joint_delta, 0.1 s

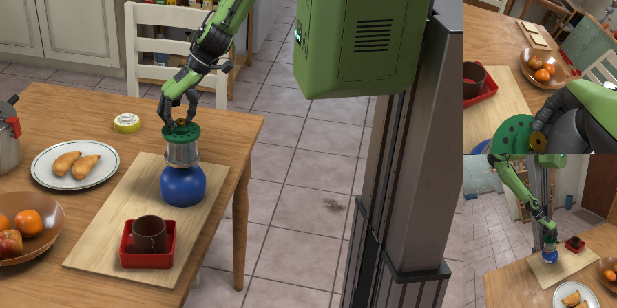R joints -56 84 104 -6 72, 308 -430 246, -3 -1 -100, 97 24 -3, 25, tips 15 28 124, 24 68 125, 6 68 125, -10 41 65. Torso joints 940. Base. Camera 395 953 1086, -13 -82 -56, -99 15 1

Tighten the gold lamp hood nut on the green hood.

R499504496511499497t500497501i500495500m500496501r500500502 B500500500
